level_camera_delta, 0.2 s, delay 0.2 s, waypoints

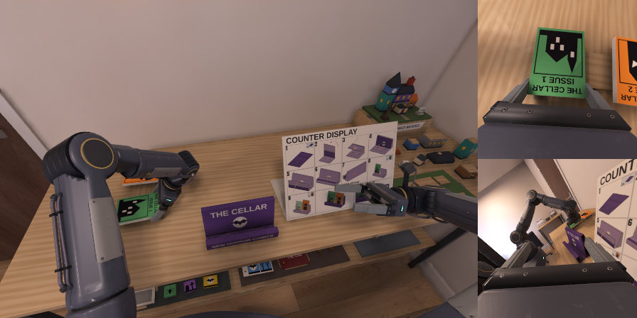R 295 489 355, -100 0 5, 4 48 88, 110. L -303 675 454, -60 79 -15, -24 0 97, 105. Base. Camera 1481, 0 70 72, 100 0 0

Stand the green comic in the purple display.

R500500500500499501500 L499498500500500500494 B500500500
